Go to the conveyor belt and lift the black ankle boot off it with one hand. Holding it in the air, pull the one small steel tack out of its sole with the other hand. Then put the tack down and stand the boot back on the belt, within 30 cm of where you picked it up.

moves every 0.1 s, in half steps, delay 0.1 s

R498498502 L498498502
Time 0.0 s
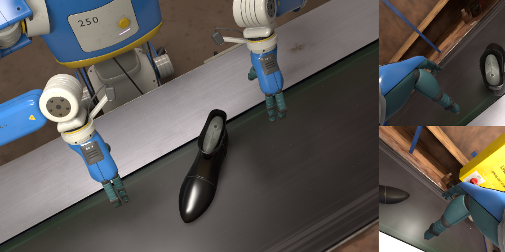C566 R449718318500600500540500408096t515488623i521606624m504606625e358688325 L533725366500600500460500592096t515512623i521394624m504394625e560724447

Lm500502500
Li498500500m500519499
R498496500 L498496500i496500500m500544485
Li495500500m501555462
Lm502541456
Li498500500m502518469
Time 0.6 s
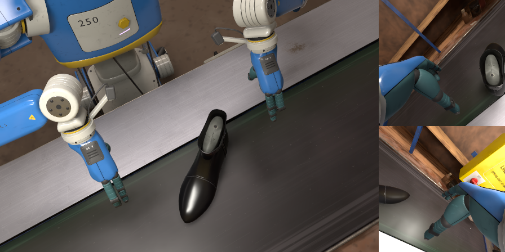C566 R449718318500600500540500408096t515488623i521606624m504606625e358688325 L533725366500600500460500592076t515512623i517395624m505447600e560724447

Lm501504487
Lm500501494
Rt500501500i500499500m500499500 Lt500499500i500501500m500500495
R502502502502498498500t500504501i500498501 L498492500498498502500t500489501i500511501
R509506504504494497500t500517504i500490503m500494501 L498486498499494504500t500486501i500512501e508486500
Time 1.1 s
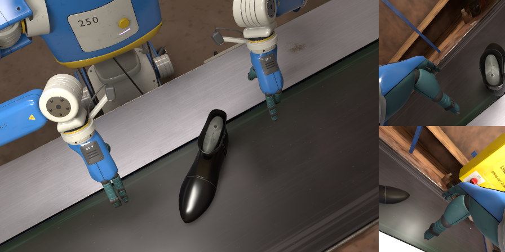C566 R449718318500600500540500408096t515489623i521605625m504606625e358688325 L533725366500600500460500592070t515511623i516396624m506456575e560724446

R520514506507488493500t500508502i500494502m500498500 L497474496498488509500t500486499i500515495e513468495
R533522510510482490500t500499500i500499500m500497500 L499460494497482513500t500489493i500514488e517456492
R543532512514478487500 L496446491493478518500t500487485i500513483e519444492
R552538514515472485500 L496436489492472520500t500489485i500510488e518432490
R556542515517470482500 L496432489492470522500t501489489i501510494e516424491
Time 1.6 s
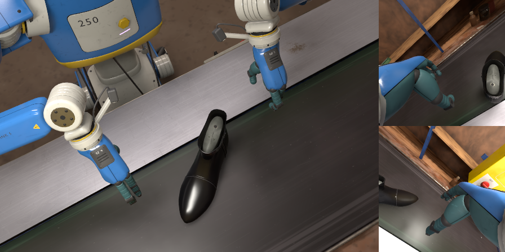C566 R457724320507599509553504415091t515494625i521597627m504602626e360695325 L532716364489599495447498585034t516488614i516421611m506456574e564712445

R559542517519468482500 L496430489493468524500t501487495i501510499e516420499
R558542515519470482500 L495432487493470524500t501491498i500503500e513422503
R558542515519470482500 L496432489493470524500t501493498i501503498m500500499e507420503
R558542515519470482500 L496432489493470524500t500500499i500505500m500501500e505426503
R558542515518470480500e516528501 L496432489493468524500t501496500i501505500m500500501e500436500
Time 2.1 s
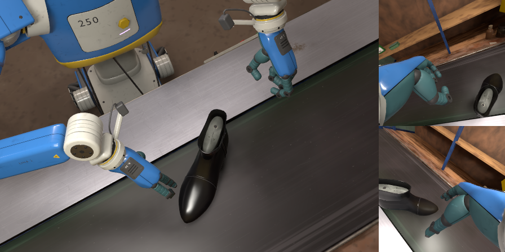C566 R473735325516594529575508434092t515493625i521597627m504602626e366708325 L531699360471594484427490568015t517474606i517431607m506456574e567692445

R560544514518470480500e538554507 L494432489493468524500t500500501m500500501e499454486
R560542514519470482500 L494434489493470524500t500498500e497458484
R558542515517470484500 L494438489492472522500t500500499i500502499e495458487
R554540513515472483500 L494444491494474520500t500493497i501509496m500500497e496462491
R546536513513478485500 L495454495495480515500t500499500i499500500m500500499e496472491
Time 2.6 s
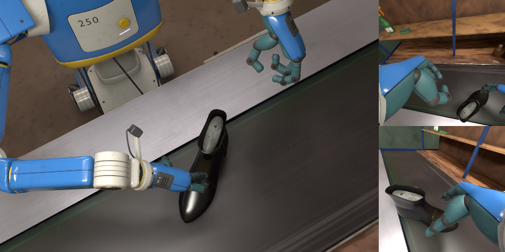C566 R489747329519585549591504458092t515493625i521597627m504602626e377721327 L530683356459585468415477547011t517472606i518436607m506457574e566680443

R532528508510484490500 L495468497496486511500t501495499i501504499m500500499e497480496
R519518504507490493500 L498482498t500502501i499496502m500500502e498486500
R509508502503494495500 Lt500502501e498492500
R500502502
hold
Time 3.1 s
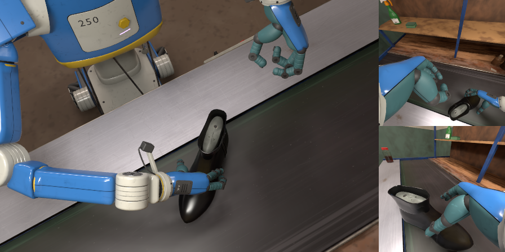C566 R495752331519580558595500469092t515493625i521597627m504602626e383726329 L529677355456582463413472540009t517470606i518436607m506457574e565676443

L496496501
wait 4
R496496503 L496496501
R496494503 L495494503
hold
hold
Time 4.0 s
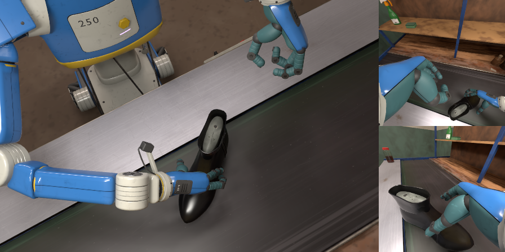C566 R495752331519580557595500469092t515493625i521597627m504602626e383726329 L529677355456582463413472541010t517471606i518436607m506457575e565676442

L498496500
hold
R498498500
R499504504
R502514508
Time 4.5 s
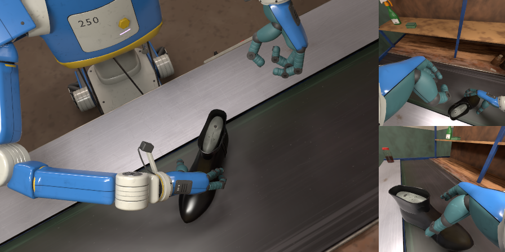C566 R495753331519580557595500469092t515493625i521597627m504602626e383726329 L529677355456582463413472541010t517471606i518436607m506457575e565676442

R505528515
R506540521500502500500
R510552527
R510556529500502500500t500504500i500502499m500496500
R510554527i500502499
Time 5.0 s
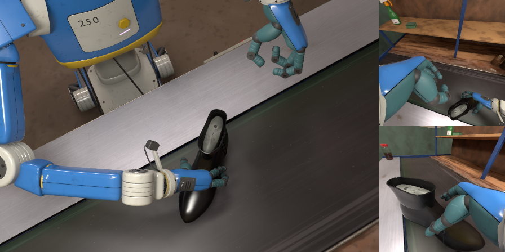C566 R498764337519580557595500468090t515494625i521597627m504601626e384732332 L529677355456582463413472541010t517471606i518436607m506457575e565676442

R507546523500502500500m500496500
R506534517t500502500i500504498m500497500
R503524514
R502514510t500501500
R499508506t500504501i500506499m500499500
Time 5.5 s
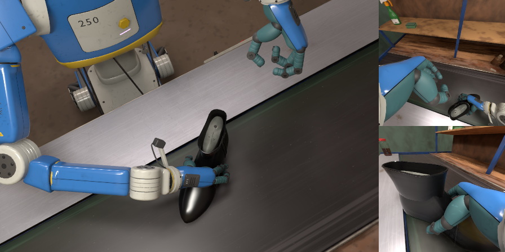C566 R499773341520580557594500467083t515498625i521595627m504596625e385737335 L529677355456582463413472541010t517471606i518436607m506457575e565676442

Rt500515501i500498500m500495500
Rt501529500i500487502m500490500
Rt502535496i499479502m500487499
Rt500490499i500505498m500504500
Rt500487498i500504497m500506500
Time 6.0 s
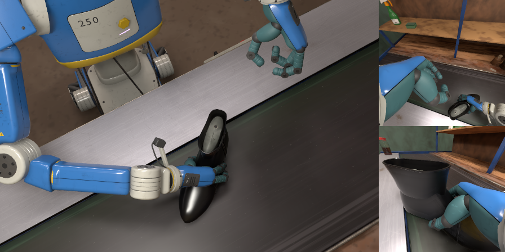C566 R499774341520580557594500467066t515509626i520591628m504591625e385737335 L529677355456582463413472541010t517471606i518436607m506457575e565676442

Rt500485498i501506497
R498498500t500498499i501501499m500496500
Rt500504500i500495500m500496500
Ri500494500m500496500
Rt500505500i500495500m500495500
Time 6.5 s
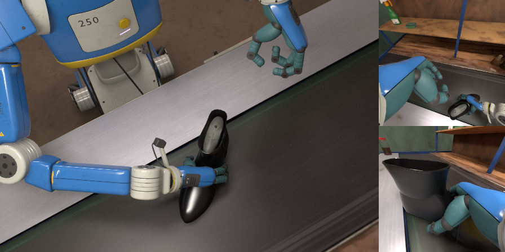C566 R499774341520580557594500467074t515502624i521591625m504591626e385737335 L529677355456582463413472541010t517471606i518436607m506457575e565676442

Rt500505500i500499500
Rm500500499
Rt500505500i500501500m500501500
Rt500507500i500494500m500497499
Rt501521499i500484500m500491499
Rt502533495i499475498m500486498
Rt502536494i499475498m500486499
Rt502538492i499474497m500485498
Rm500486498
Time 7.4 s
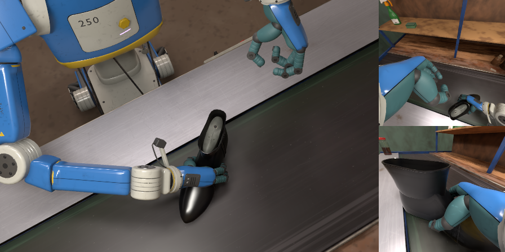C566 R499774341520580557594500467062t515509624i521586625m504586625e385737335 L529677355456582463413472541010t517471606i518436607m506457575e565676442

hold
Rt503536492
hold
R498496500
R498494500 L496498501
R498490500 L496498499500498500500
R498486500 L494500499
R498480500 L494500499498498500500
R498476500500502500500 L492500500
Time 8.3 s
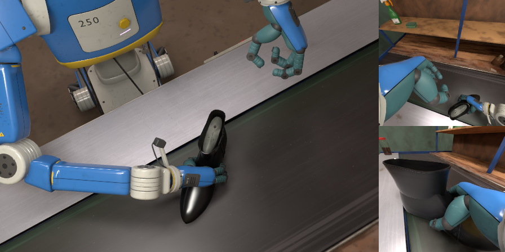C566 R499773341520580557594501467059t514511624i520585625m504585625e385737335 L529678354456582463413472540010t517471606i518436607m506457575e565676442

R498472500501504504500 L492498500
R498474498504508507500 L492498500500500502500
R497472495506510511500 L491500498500498502500
R494476493507514515500 L491500498
R493482493510518518500t507535492i500476496m501486498 L491500498
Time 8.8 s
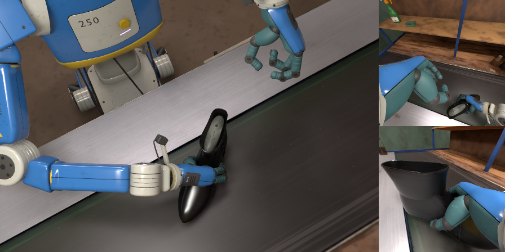C566 R499769340518579558592508461059t513511624i520585625m504586625e385733333 L528678353456581462413471539010t517471606i518436607m506457575e565677440

R491486494510522520500 L492500500498498500500
R490490492513522522500 L492500500
R490490492515524523500 L492500500
R491490494515524523500 L491500498500498502500
R491490496517524523500 L491500498
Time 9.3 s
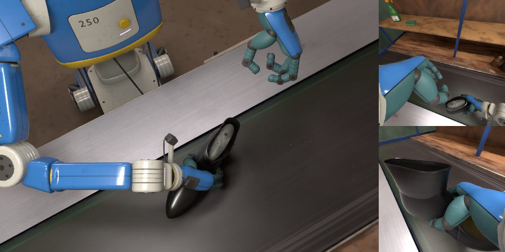C566 R497768338514576564579530446059t515511624i520585625m504585625e387729330 L526679352456581461412471538010t517471606i518436607m506457575e565677439

R491490496519524523500e513480491 L492498500
R489490496519524521500 L492498500
R489486498518524519500 L492500500498498500500
R488486500520524518500 L492500500
R490486502520524518500 L494500499
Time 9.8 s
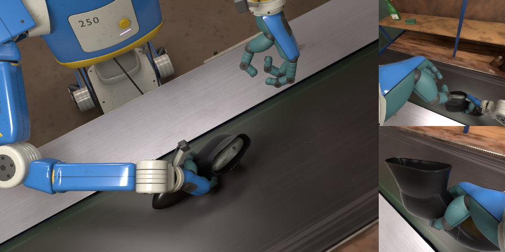C566 R495767338515567573558553439059t516511624i520586625m504586626e390726329 L525680351455580460412470537010t517471606i518436607m506457575e565678438

R490486502522524518500 L491500498500500502500
R491484504524524516500 L491500498500498502500
R489484504523522514500 L491498498
R491482504523524514500t502534492 L492498500
R491482506523524514500 L492500500498498500500
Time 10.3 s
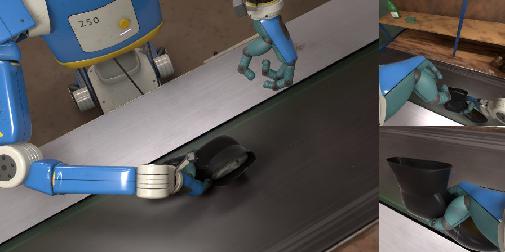C566 R493765339522554581535573442059t517512624i520586625m504586626e391725329 L524681350455580459412469536010t517471606i518436607m506457575e565678436

R493480507525524511500 L492500500
R494478509526524509500 L491500498
R493476507526524509500 L491498498500500502500
R493476507526524509500 L492498500500498502500
R496472509526522507500 L494500499
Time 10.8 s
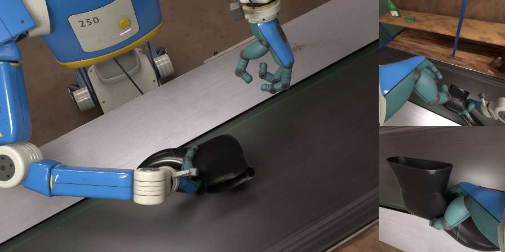C566 R493760341536537586515588455059t516512624i520587625m504586626e389727330 L523682349454579459412468535010t517471606i518436607m506457575e565678435

R496472511526522505500 L492500500498498500500
R498470509526524505500 L492500500
R499470506527524505500 L492500500
R501466506529524502500t501533492i500473496 L491500498500498500500
R503466505529524500500 L491498498
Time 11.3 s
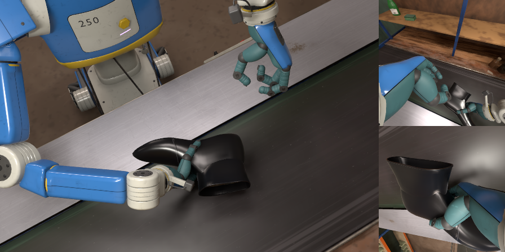C566 R494754342552518583502597477059t516513624i521587625m504587626e387730331 L522683348455578458412467534010t517471606i518436607m506457575e565679434

R503466505526524499500 L491498498500498502500
R503464504526524497500e485510505 L492498500
R503464504528524496500e483512508 L492500500
R504460499528524496500e486512509 L492500500498498500500
R506460499527524494500e488516511 L493500497
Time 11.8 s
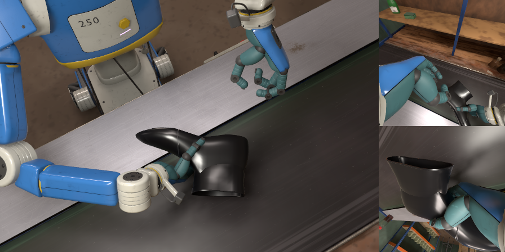C566 R496745343569498572501600503059t516513624i521587625m504587626e382733333 L521684347454578457412466533010t517471606i518436607m506457575e565679432

R505460497525524493500t500532493m500484497 L493500497
R505462495527524492500 L491498498
R504460491527524490500 L492498500500498500500
R506460491527524490500 L492500500500498502500
R506460489524524489500 L492500500
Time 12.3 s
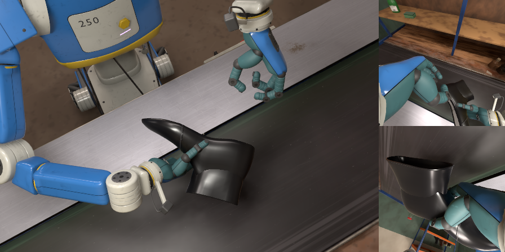C566 R499736340582477552510596526059t516513624i521587625m504587626e379739337 L520684345454577456412466532010t517471606i518436607m506457575e565680431

R505462487524524487500 L491504498
R503462485524524487500 L487508495498498500500
R503462485523524485500 L480518490
R501462484523524483500 L474528483
R500464482523524483500 L469538478
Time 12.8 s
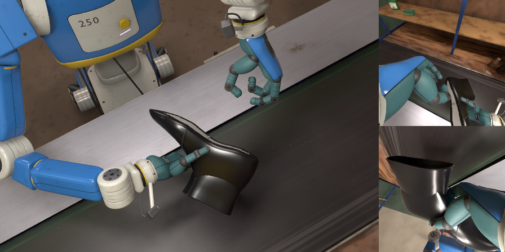C566 R500727334587459526528586543059t516513624i521587625m504587626e376745342 L517688343454577455412465531010t517471606i518436607m506457575e564682428

R500464478523524483500 L464546475
R500468478521522483500t499532492 L464548475
R498470480517522482500 L467544476
R499474486515518485500 L472534481
R500478488512514487500 L479524488
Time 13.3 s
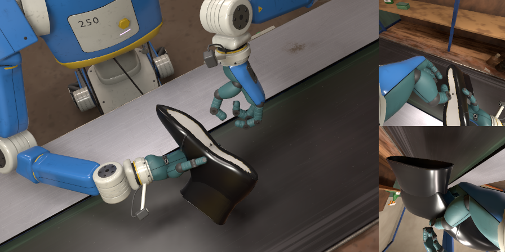C566 R501720327583444499549571550059t516513624i521587625m504587626e376752349 L509700336454577455412465531010t517471606i518436607m506457575e562688419

R498480490508510490500 L487514495
R499484494505508493500 L492504500
R498488498504506497500t498532493 L494498501
R498490502 L496496503
hold
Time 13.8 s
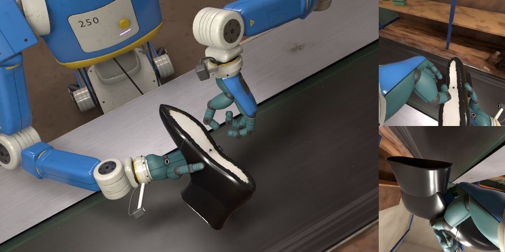C566 R500718324579439489557564551059t516512624i521587625m504587625e376753351 L507703334454577455412465531010t517471606i518436607m506457575e562689417

hold
hold
hold
hold
R499492504 L497494505
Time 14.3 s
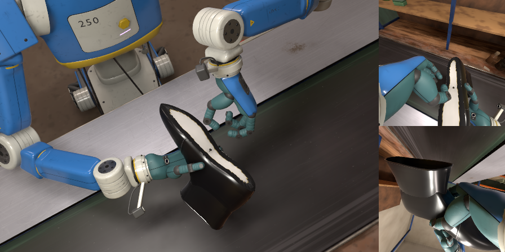C566 R500718325579439489557564551059t516512624i521587625m504587625e376753351 L507704334454577455412465531010t517471606i518436607m506457575e562689418

hold
hold
hold
L494500499
L489506496500500502500
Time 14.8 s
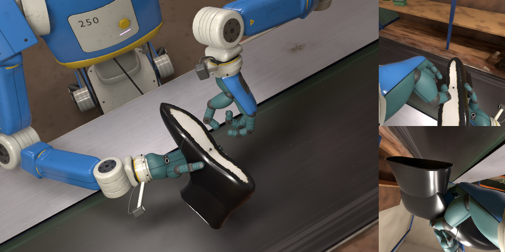C566 R500718325579439489557565551059t516512624i521587625m504587625e376753351 L507703335454577455412465531010t517471606i518436607m506457575e562690417

L480514490
R498490502 L475522487502500502500
L472526485502500502500
L476526484501500504500
R498492502 L482522489
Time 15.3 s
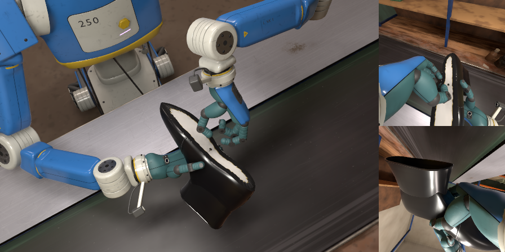C566 R500718325579439489557564551059t516512624i521587625m504587625e376753351 L502709331452576456412463531010t517471606i518436607m506457575e559693412

L488518492
L493514497
L496510499
L496504501
L496500501
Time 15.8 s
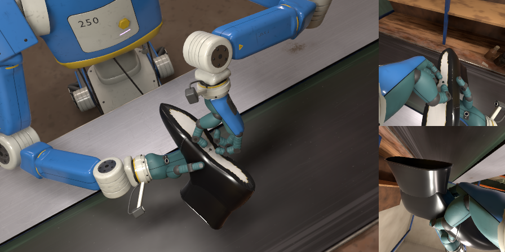C566 R500718325579439489557565551059t516512624i521587625m504586625e376753351 L501714329452576456413462531010t517471606i518436607m506457575e559696411

L496498501
hold
hold
L496498503
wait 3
Lt500495500i500505500
hold
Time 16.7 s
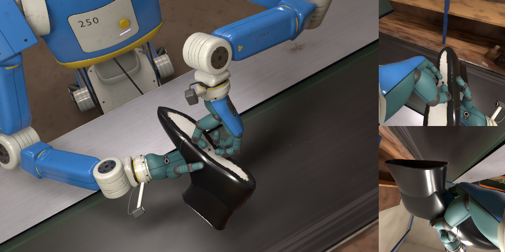C566 R500718325579439489557564551059t516512624i521587625m504586625e376754351 L500714329451576456413462531010t517471606i518436607m506457575e559696411

hold
Li500505500
hold
Lt500503501i500505500
Li500505500
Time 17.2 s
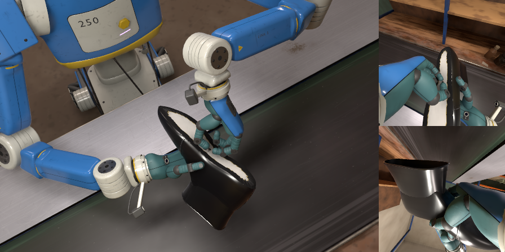C566 R500718325579439489557564551059t516512624i521587625m504586625e376754351 L500714329451576456413462531001t517466606i518443608m506457574e559696411

Rt497533493m501485498 Li500505500
L494498501t501498499i501503498
Lt501489496i502508494m500500497
L496496503t502483491i503514489
L496496503t502485492m500500497
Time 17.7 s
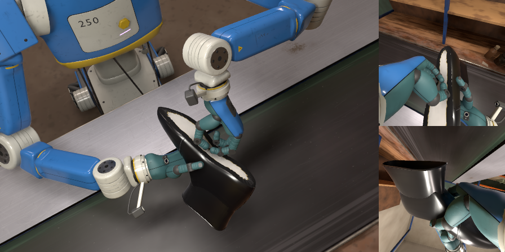C566 R500718325579439489557564551059t514512624i522586625m505586625e376754351 L500714328452576456413462530000t518464605i520448606m506457573e559696411

Lt502488494i502512493m500500497
Rt501533493 Lt501491496i501510495m500500497
Lt501494497i501508496m500500497
Lt501496498i501505497m500500497
Lt500499500i499502499m500500499
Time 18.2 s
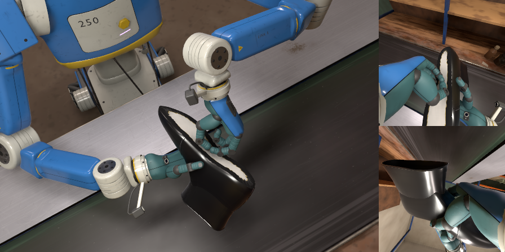C566 R500718325579439489557564551059t514512624i522586625m505586625e376754351 L501714328452576456413462531000t518463605i521449607m506457568e559696411

hold
L497494505t501499500m500500502
L499492506
L502488508
L502488510
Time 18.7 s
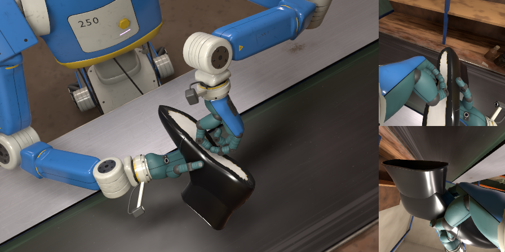C566 R500718325579439489557564551059t514512624i522586625m505587625e376753351 L501714329451576456413462531000t517463605i519448607m506457569e559696411

L502486510
Rt503533493i499474497 L504486509m500500502
L504484509
Rt506533493 L506482511
L506480511
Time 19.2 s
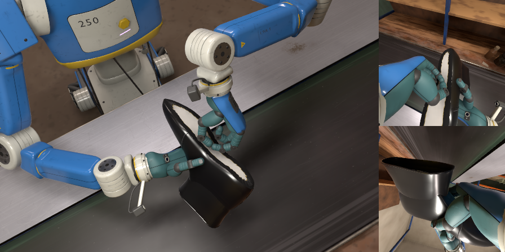C566 R501717326578439490557564551059t511513624i521586625m505587626e376753351 L502712330451576457413462531000t518463606i519448608m506457570e559695412

L506480511
L506480511
R498492502500500500500t508533493 L496496503
Rm500483496 L496498501
hold
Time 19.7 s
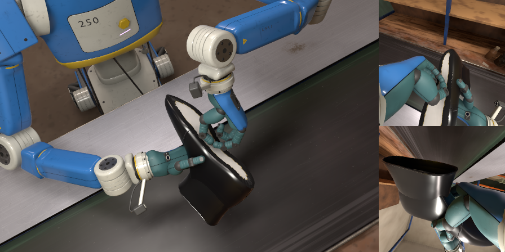C566 R501716327578439490557564551059t515512624i521587625m505587626e376753350 L502712330451576456413462531000t518463606i519448608m507457571e559695412

Lt500499499
hold
hold
hold
L501492504
L501490504
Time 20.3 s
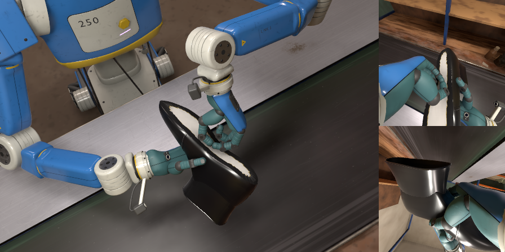C566 R501716327578439490557564551059t517512624i521587625m504587625e376753350 L502712330451576457413462531000t518463606i519448607m507457571e559695412

L503486505
Rt501533493m500485498 L504484507
L506482507
L508480509
L508478509
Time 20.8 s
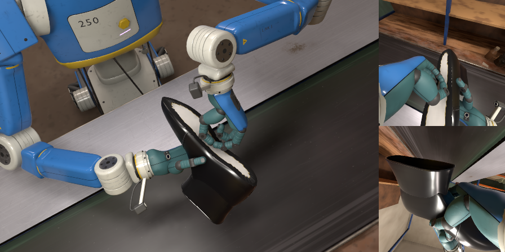C566 R501715327578438490557564551059t515513624i521587625m504587626e377753350 L503711330451576457413461531000t518463606i519448608m507457571e560694413

L508478509t500497499i501504498
L510476510
L510474510
L510474510t500496497i501505496
Rt507532493m500483497 L510472510
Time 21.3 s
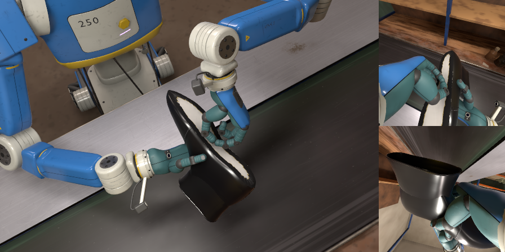C566 R502715327578438491557564551060t512513624i521587625m504588626e377753350 L504709331451576457413461531000t518462607i519448610m506457571e560693414

L513472512
L513470512
hold
hold
Rt498533493m500486498 Lt500495498i501505497
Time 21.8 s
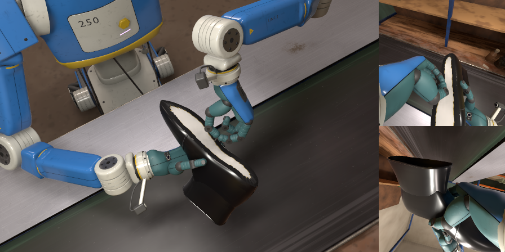C566 R501717326578439490557564551059t521512624i521587625m504585625e376753351 L506706333451576456413462531000t518462606i520449608m506457571e561692416

Lm500500499
Rt496533493 Lt500496499
L501496504502500500500
L505496505505502497500m500500499
R499494504496498501500t496533492i500473496 L512496508509504496500
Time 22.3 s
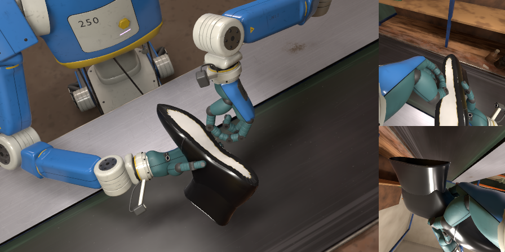C566 R501716326578439490557564551059t520512624i521587625m504586626e376753351 L506706333452576457413462530000t518461606i521450608m506457570e561691416

R499496506495496503500 L519496512513506495500
R500500510491492508500t495533493m501485497 L528496515517508492500
R501504516486488513500 L534496518523510491500m500500501e502474508
R502508520481484518500 L541500522526514489500e503460514
R503512524477480519500 L546506527528516488500t500498499i499503498m500500499e506466521
